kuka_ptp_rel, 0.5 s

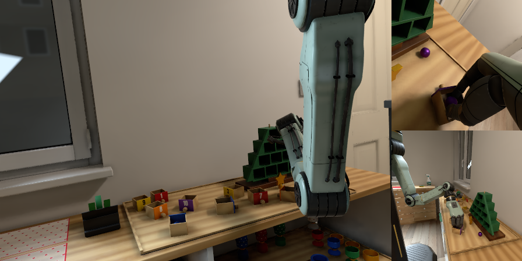R joints 90 10 107 -28 -92 44, -4 -524 52, 0 0 -100, -78 -63 0, 6, tips 20 39 149, 21 75 150, 8 53 83, -13 49 73. Torso joints 618. Base. Camera 256 514 391, 15 -98 -10, -99 -14 -10

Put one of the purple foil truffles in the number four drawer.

GRIP(7.9)
SET_thumb({thumb_x 0.4, thumb_y -5.1, thumb_z 1.0})
SET_index({index_x -0.6, index_y 5.3, index_z 1.0})
